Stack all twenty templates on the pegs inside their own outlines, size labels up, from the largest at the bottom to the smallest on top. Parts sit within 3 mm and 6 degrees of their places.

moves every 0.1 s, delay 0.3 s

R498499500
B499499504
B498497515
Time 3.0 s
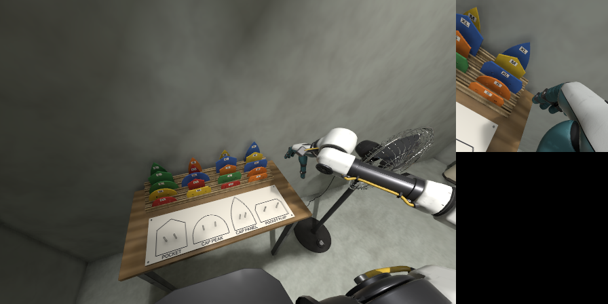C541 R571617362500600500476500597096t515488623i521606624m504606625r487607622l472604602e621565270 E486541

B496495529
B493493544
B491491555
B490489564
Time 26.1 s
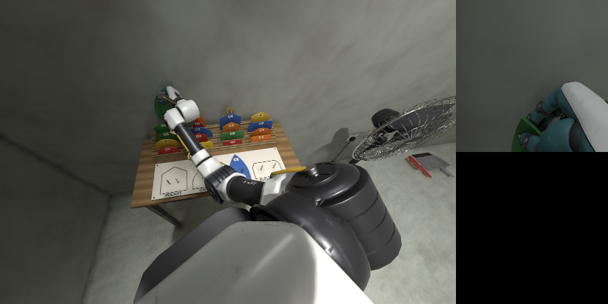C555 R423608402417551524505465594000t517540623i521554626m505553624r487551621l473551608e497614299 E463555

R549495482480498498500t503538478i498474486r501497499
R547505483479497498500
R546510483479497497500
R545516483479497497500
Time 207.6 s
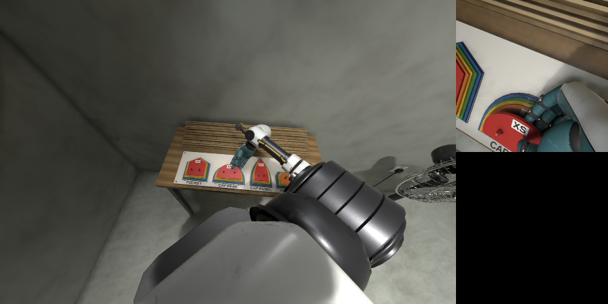C555 R507669347448546428491581558017t516530624i521566625m504558623r488559620l473563609e574614297 E463555

R506496534506500497500i500499500m500508502r499506501
R510492531512500493500m500500501r500502500
R515489522517500491500m500497499r500498500
R518487516519500490500r500497500
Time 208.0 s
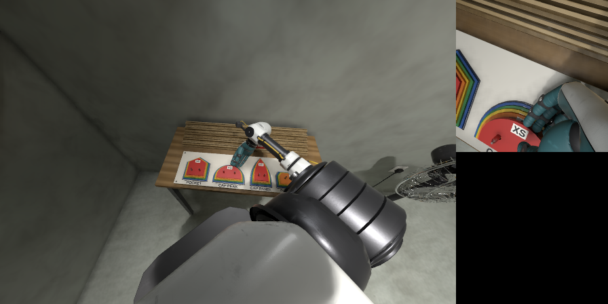C555 R509668355449549430492579561020t515530624i521564625m504567626r487567622l473565609e571613300 E463555

R522487514519500490500m500497499
R524487515519500490500
R526488516519500490500
R527488516518500490500
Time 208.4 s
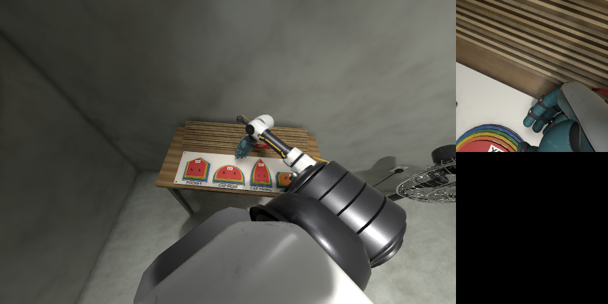C555 R515666363456568442500565576019t515530624i521564625m504564625r487565622l473566609e575611300 E463555

R528490516518500490500
R528491515518500490500
R527494515519500490500
R526496514519500490500
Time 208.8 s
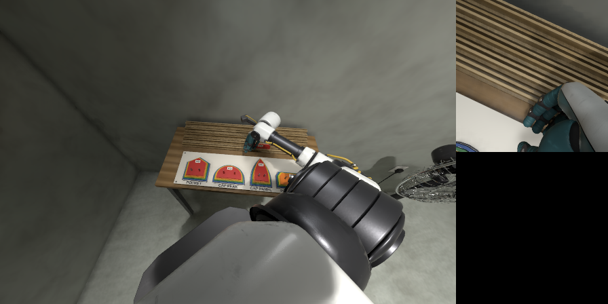C555 R528662371468588465509540591018t515530624i521564625m504563625r487564622l473566609e587602298 E463555

R525498513519499491500
R524500512518499491500
R520504510517499491500
R515510508515499492500
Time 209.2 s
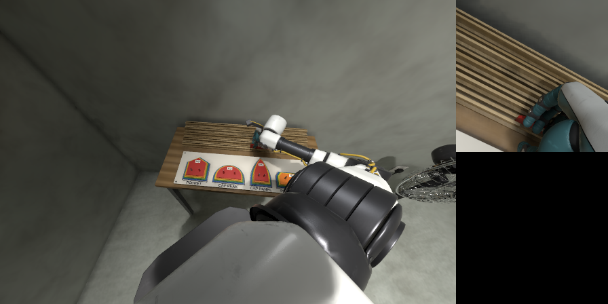C555 R539660378481598489512513598018t515530624i521564625m504563625r487564622l473566609e594595295 E463555

R510515504511499495500
R505518502506500497500
R501518501
R499515500
